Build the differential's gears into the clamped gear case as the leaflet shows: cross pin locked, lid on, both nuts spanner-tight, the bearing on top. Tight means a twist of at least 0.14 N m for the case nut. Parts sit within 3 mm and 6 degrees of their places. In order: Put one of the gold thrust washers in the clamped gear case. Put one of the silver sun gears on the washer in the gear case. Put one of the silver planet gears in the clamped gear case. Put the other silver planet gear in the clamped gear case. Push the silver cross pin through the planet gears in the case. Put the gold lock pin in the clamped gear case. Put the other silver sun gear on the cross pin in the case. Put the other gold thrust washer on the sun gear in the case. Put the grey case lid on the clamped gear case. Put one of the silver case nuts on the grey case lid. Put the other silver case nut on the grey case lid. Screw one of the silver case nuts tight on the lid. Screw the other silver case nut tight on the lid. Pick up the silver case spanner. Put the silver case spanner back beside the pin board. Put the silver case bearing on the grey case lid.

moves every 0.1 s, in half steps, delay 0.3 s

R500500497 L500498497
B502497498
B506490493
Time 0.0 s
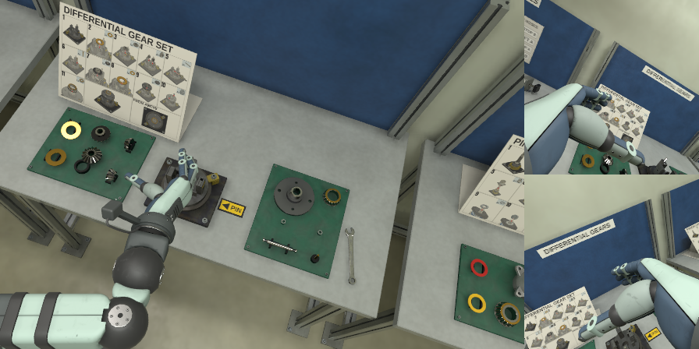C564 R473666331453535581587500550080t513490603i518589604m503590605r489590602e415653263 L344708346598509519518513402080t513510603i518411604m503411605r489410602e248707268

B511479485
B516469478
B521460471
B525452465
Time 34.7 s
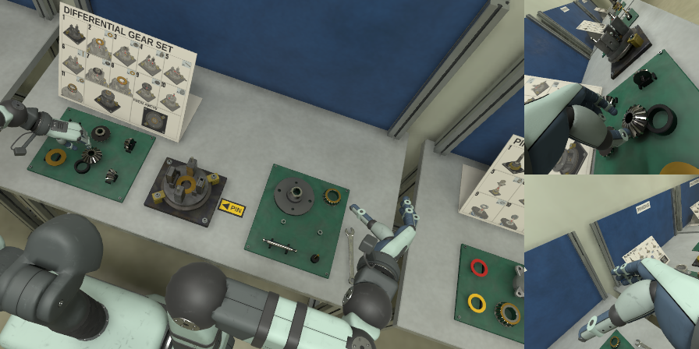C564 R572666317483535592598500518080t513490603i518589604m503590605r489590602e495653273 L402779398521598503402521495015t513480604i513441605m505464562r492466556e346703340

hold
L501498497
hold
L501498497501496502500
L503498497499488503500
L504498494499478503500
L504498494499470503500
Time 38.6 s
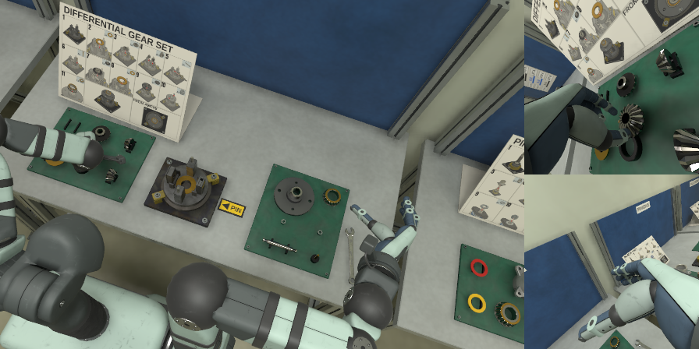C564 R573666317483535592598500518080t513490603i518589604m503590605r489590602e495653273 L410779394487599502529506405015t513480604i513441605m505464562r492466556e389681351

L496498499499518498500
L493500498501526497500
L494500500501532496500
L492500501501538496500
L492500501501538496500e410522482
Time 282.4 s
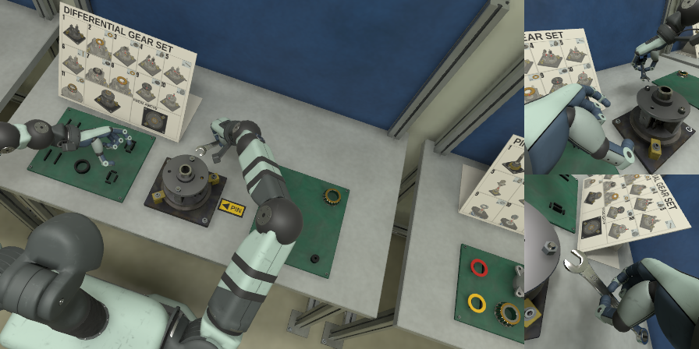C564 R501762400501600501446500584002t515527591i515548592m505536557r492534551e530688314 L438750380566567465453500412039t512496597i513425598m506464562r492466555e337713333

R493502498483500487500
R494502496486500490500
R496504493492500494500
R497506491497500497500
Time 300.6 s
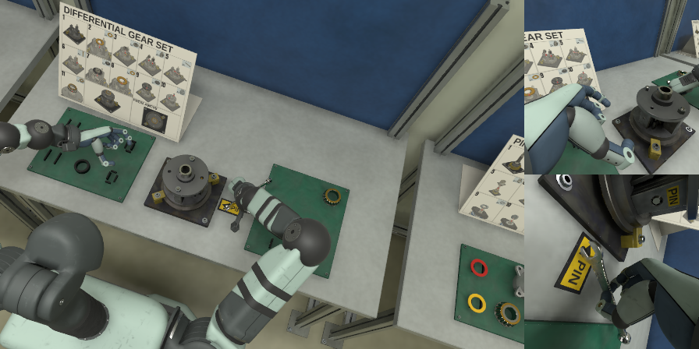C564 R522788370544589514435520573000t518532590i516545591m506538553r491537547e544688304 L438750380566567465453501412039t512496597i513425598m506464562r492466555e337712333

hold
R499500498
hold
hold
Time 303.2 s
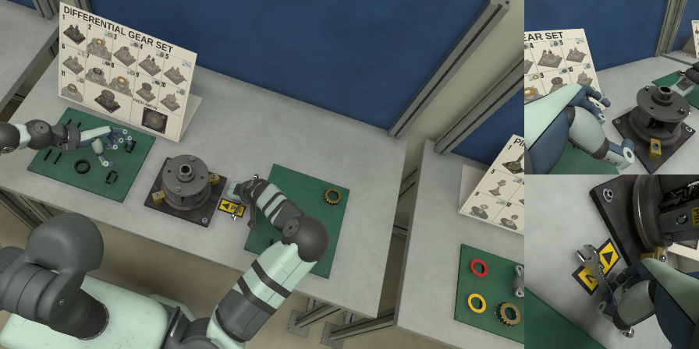C564 R522794370536592515413527541000t516531590i516545591m506538553r491537547e544692307 L438750380566566465453501412039t512496597i513425598m506464562r492466555e337712333

R502498499498504507500t500498500i500501500
R502498499499504509500t500495500i499506500
R499498498499502509500t499491501i499510499m500499504r500499504
R499498498498502507500t498490501i498512500m500500505
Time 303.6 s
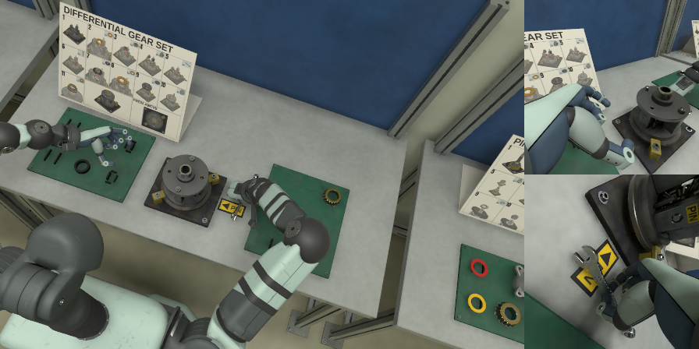C564 R521794370531594513412523542000t516530590i516546592m506538553r491537547e545693307 L438750380566567465453501412039t512496597i513425598m506464562r492466555e337712333

R499496498498504507500t498489501i499512500r500499504
R499494498497504509500t498490501i499510500m499500505r500499504
R498490501496504512500t499494500r500499504
R497486503494506515500t499498499m500499504r500499503
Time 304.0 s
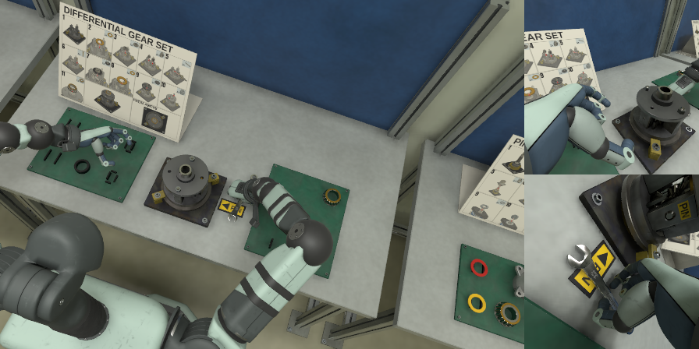C564 R521793370525596511412518544018t514518591i514560592m506538558r492536551e547694306 L438750380566567465453500412039t512496597i513425598m506464562r492466555e337712333

R494484502496508518500t500500499r500499502
R496484501494508521500
R499486498494508521500
R501486497494508521500
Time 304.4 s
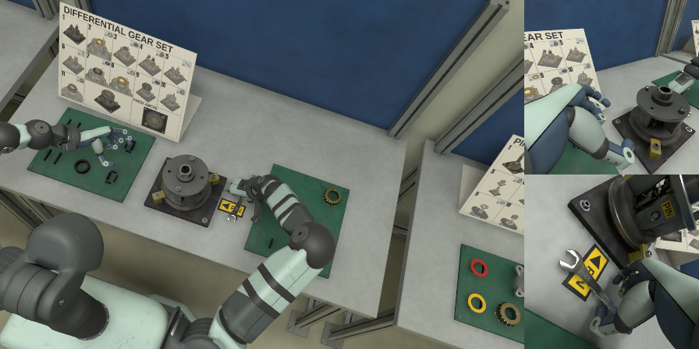C564 R520791370514599506412510547024t513514591i514565591m506537562r492534555e549696304 L438750380566566465453500412039t512496597i513425598m506464562r492466555e337712333

R501486497494508521500
hold
R499496498497502505500
hold
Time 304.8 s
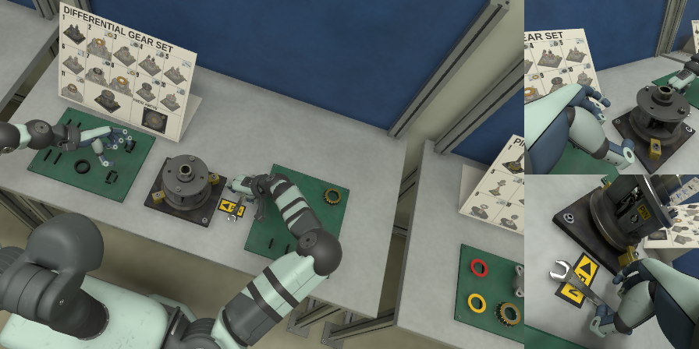C564 R519788370500600501415499552024t514514591i514565591m506537562r492534555e553699302 L438750380566567465453500412039t512496597i513425598m506464562r492466555e337712333

hold
R503506497503494501500t500501500i500498500
R504514494503488503500t500505500i500495500
R504518494504486505500
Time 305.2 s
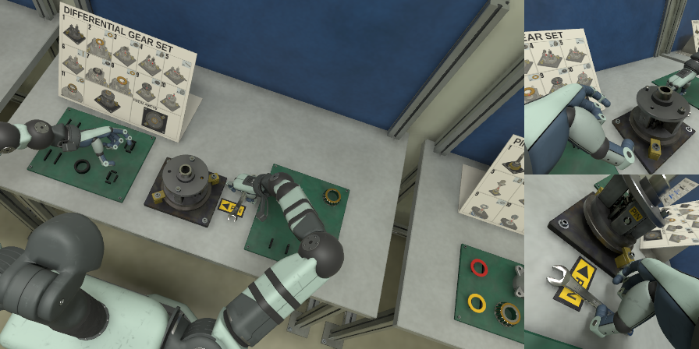C564 R519788370499600500415499552024t514514591i514565591m506537562r492534555e553699302 L438750380566567465453500412039t512496597i513425598m506464562r492466555e337712333

R503518495504486505500i500495500
R503516495503490503500i500497500
R501514496501494502500
R499514496501496502500t500501500e504522505
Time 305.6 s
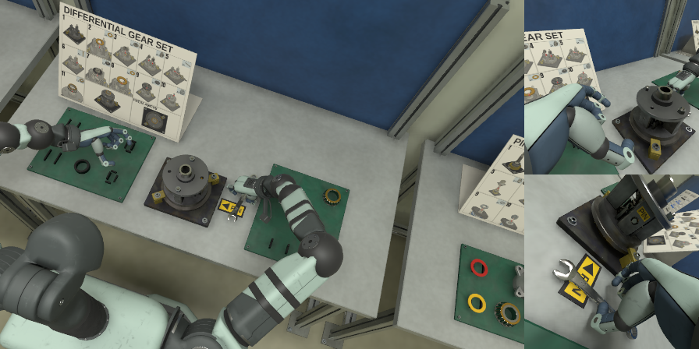C564 R520791370496600502410495544017t514518591i514560591m506537562r492534555e554703303 L438750380566567465453500412039t512496597i513425598m506464562r492466555e337712333

R499516498t500502499i500496499m500500499
R501514497t500499500i500499500m499500500
R501512497t500501500i500499500
R499508498i500502500
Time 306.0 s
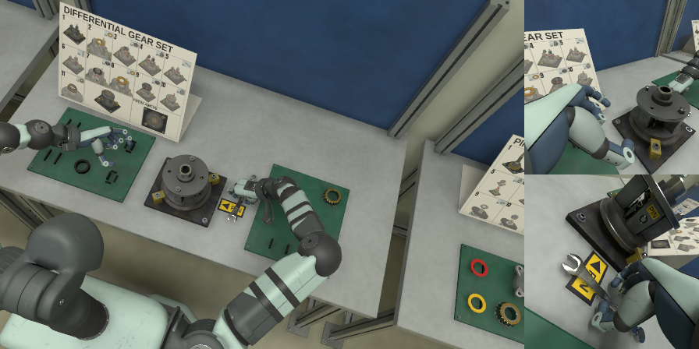C564 R520795370494600503409494541014t514520591i514558591m506537562r492534555e554706303 L438750380566567465453500412039t512496597i513425598m506464562r492466555e337712333

Rt501501500i500501500
hold
hold
Rt501503500i500497500
Rt500505500i500496500
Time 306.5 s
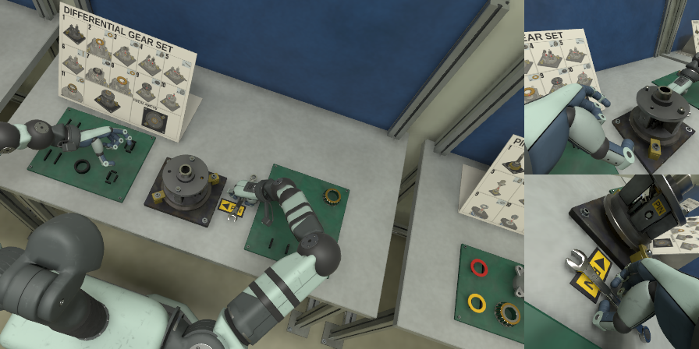C564 R520797370494600503409494541013t514521590i514558591m505537562r492534555e554707304 L438750380566567465453501412039t512496597i513425598m506464562r492466555e337712333

Ri500496500
Ri500495500
hold
Ri501495500
Rt501502500i501495500
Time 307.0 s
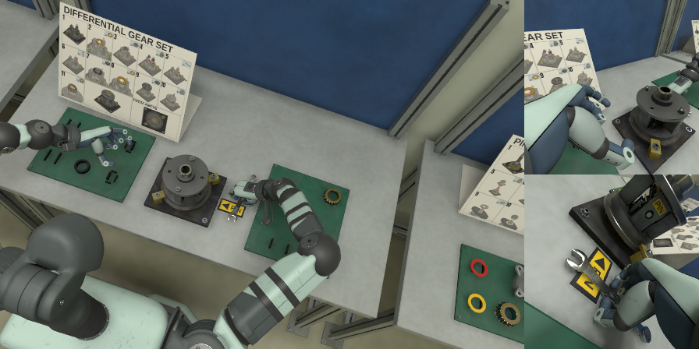C564 R520797370494600503409494541006t514526590i515553592m505536562r492534555e554707304 L438750380566567465453500412039t512496597i513425598m506464562r492466555e337712333

Ri501495500
Rt501499500i500499499
Rt500502499i500497498m501500499r500500499
Rt501507497i501493496m501500497r500500497
Rt501510496i502491495
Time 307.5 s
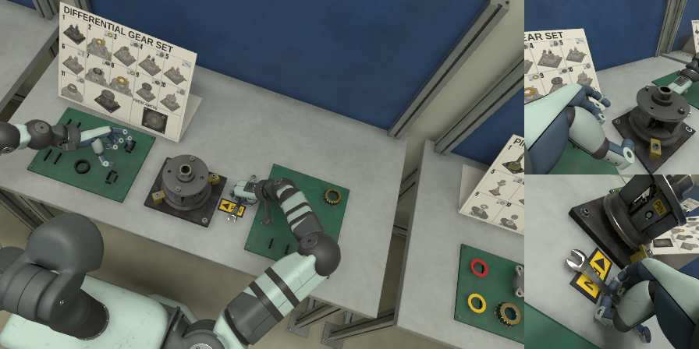C564 R519797370494600503409494541004t515526590i515550592m505536562r492534555e554707304 L438750380566567465453500412039t512496597i513425598m506464562r492466555e337712333

Rm500500497
Rt501510496i502491495m500500497r500500498
Rr500500498
Rm500500497r500500498
Rt501508497i499492496r500500498
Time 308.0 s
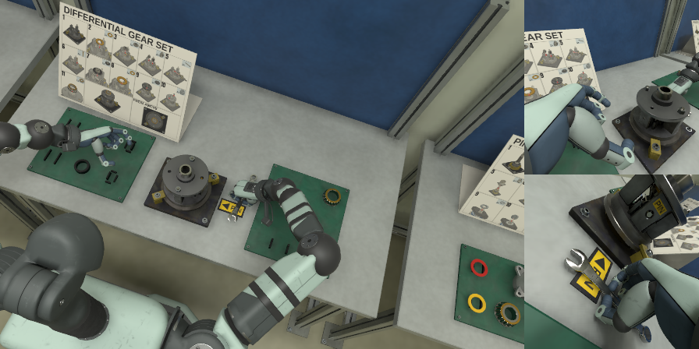C564 R520797370494600503409494541002t515528589i517548591m506536559r492534552e554707304 L438750380566567465453500412039t512496597i513425598m506464562r492466555e337712333

R501498497t500504499i498495498m500500498r500501498
R501492497t500502500i498497499m500501499r500501499
R501484497m500500501r500501500
R499480498m500500502r500500502
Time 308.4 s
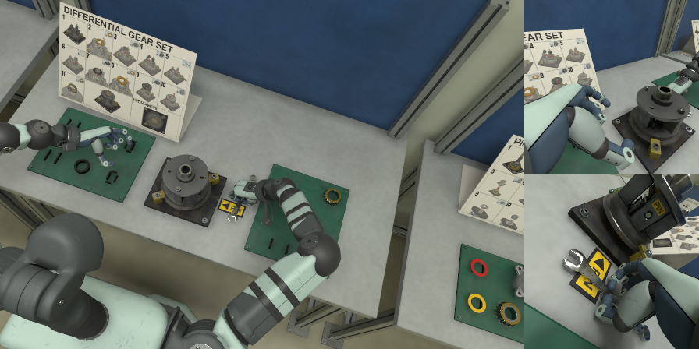C564 R519796370494600503409494541002t515528589i517548591m506537555r492534550e554707304 L438750380566567465453501412039t512496597i513425598m506464562r492466555e337712333

R499474498t501504498i501496498
R499466496500502500500i501496499m500500502
R499452496500504500500
R497436499500504500500
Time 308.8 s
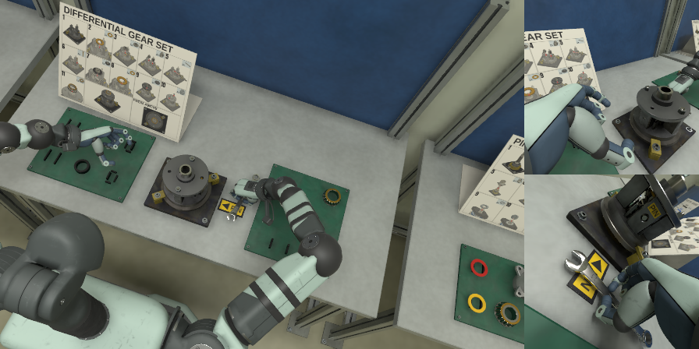C564 R520793370494600503409494541002t515527590i515548591m506537556r492535550e554705303 L438750380566567465453500412039t512496597i513425598m506464562r492466555e337712333

R495416497500506500500
R492400496500508500500
R488402496500514500500
R481420494500526500500
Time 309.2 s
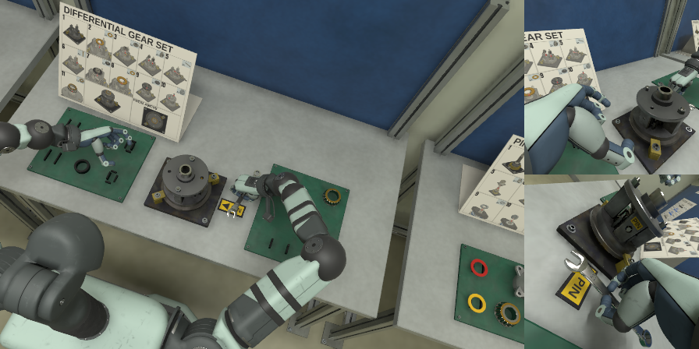C564 R519780369494600503410494544002t515527590i516548592m506537558r492535551e554697298 L438750380566567465453500412039t512496597i513425598m506464562r492466555e337712333

R475442494500536500500t500506497i500495497
R473458494502540499500
R472470492502540499500i501494497m500500499r500500499e499484479
R470476493500538500500t501505498i501495498e497486486
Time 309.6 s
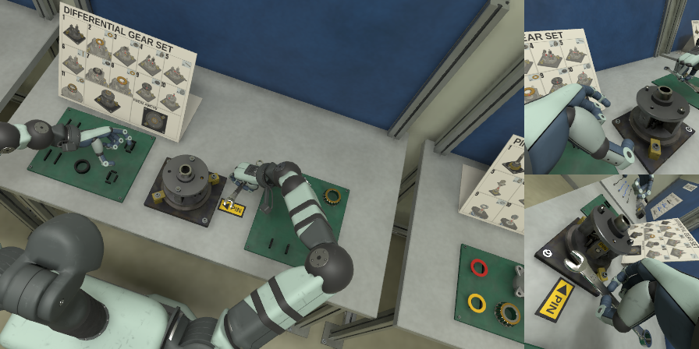C564 R516764369495600504417494556002t515527590i516548592m506537558r492535551e554688290 L438750380566566465453501412039t512496597i513425598m506464562r492466555e337712333

R470480493500538500500
R470480493501540497500
R472486492501540497500
R472492492500538500500t500507497i501494497
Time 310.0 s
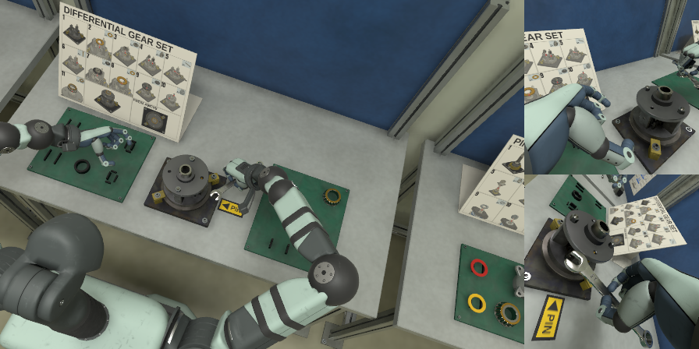C564 R510758368496600505437494577002t515527590i515548592m506537557r492535550e553684286 L438750380566567465453500412039t512496597i513425598m506464562r492466555e337712333

R472502492500538500500
R473512494502538499500t500508497i501493496m500500499
R475518494502536499500t501509496i502492495r500501499
R477520493500532500500
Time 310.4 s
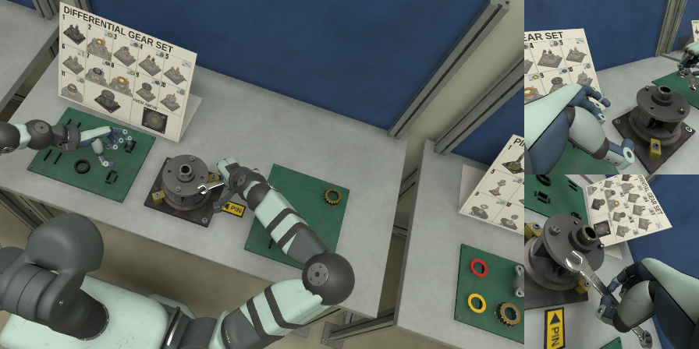C564 R504756367499600506462494592002t515527590i515548592m506537557r492535550e548678287 L438750380566567465453501412039t512496597i513425598m506464562r492466555e337712333

R481518494500526500500t501510495i502490494m500501498r500501499
R488514496500518500500
R494508496500512500500t501511494r500500499
hold
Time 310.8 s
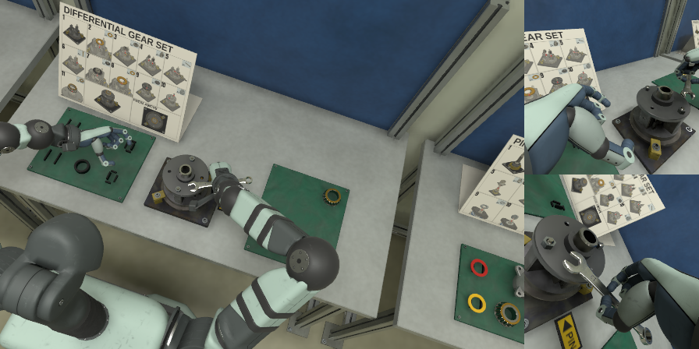C564 R499760366500600507486493599002t514528591i517548592m506537556r492536549e539674294 L438750380566567465453500412039t512496597i513425598m506464562r492466555e337712333

Rt501508496i501492495m500500499r500500499
R501498497
Rt502509496i502491495
R497502499501498502500
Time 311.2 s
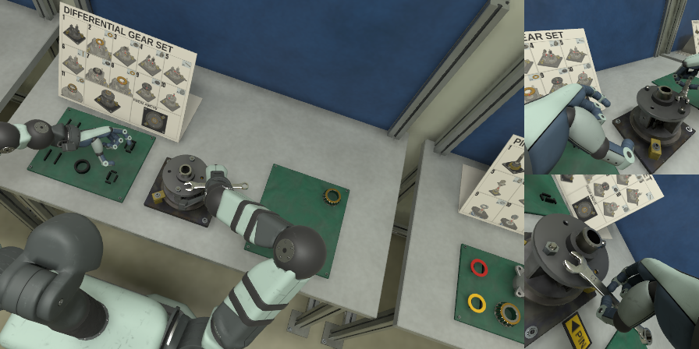C564 R497762365501600507493493600002t514528590i515548592m506538554r492536548e537674295 L438750380566566465453500412039t512496597i513425598m506464562r492466555e337712333

R496506499498498507500t501510495i502490494
R493510498498498507500
R492510496498498507500t501511494i502489493r500500499
R492508496t502508496i502492495
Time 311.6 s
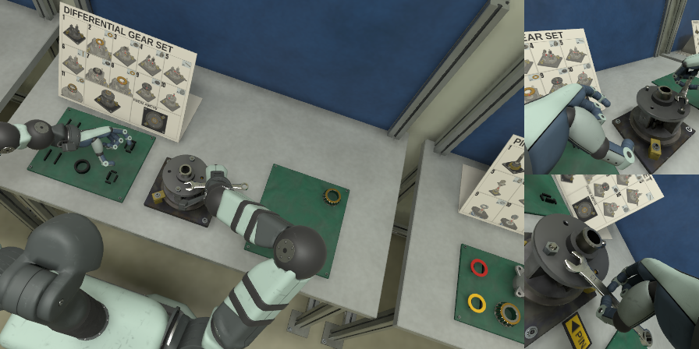C564 R497762365500600507493493600002t514528591i516548592m506538553r492536548e538674296 L438750380566566465453501412039t512496597i513425598m506464562r492466555e337712333

Rt501505498i501495497m500500501r500500501
Rm500500502r500499502
hold
Rm500499503r500499502
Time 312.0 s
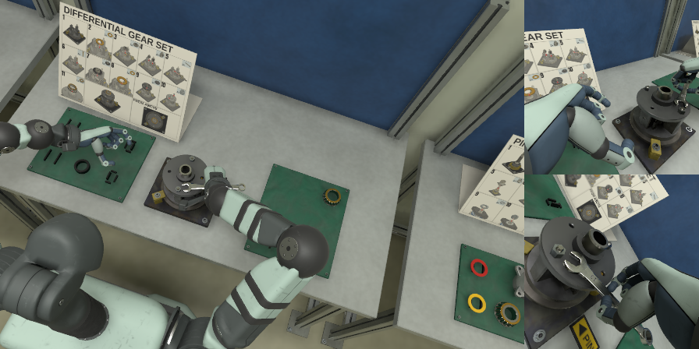C564 R495764365496600505492495600002t515528591i516548592m506538554r492536547e538676297 L438750380566567465453500412039t512496597i513425598m506464562r492466555e337712333

R501498497500498500500
R499500498498496501500
R499500498496496499500
R497500499496496499500
